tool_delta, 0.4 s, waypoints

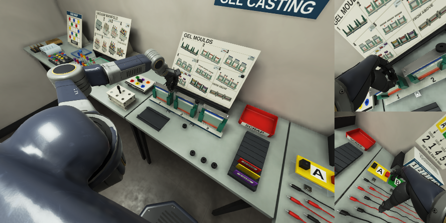R 540 414 40, 0 100 0, 60 0 80, 96, tips 15 -12 123, 21 106 124, 4 106 125, -13 107 122, -28 104 102. L 26 477 601, 1 100 0, -59 1 -81, 17, tips 15 -28 124, 24 -59 125, 6 -60 125, -10 -43 56, -22 -42 51. Base. Head 37 49. Camera 617, 0 75 66, 100 0 0

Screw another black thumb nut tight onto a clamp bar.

R501500500 L500500500500501500486t503484496i498509497m500505498r501501500l500500500 B500500500
